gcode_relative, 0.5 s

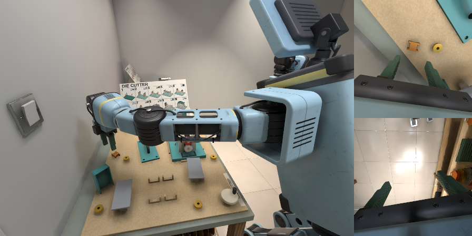R 383 -202 1041, 0 0 -100, 0 100 0, 110. L 484 697 927, -1 0 -100, -88 -47 1, 59. Base. Camera -222 646 1359, 83 -34 -43, -39 -92 -3

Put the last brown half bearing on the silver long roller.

T2 G91 G1 X-0.5 Y0.8 Z-16.0
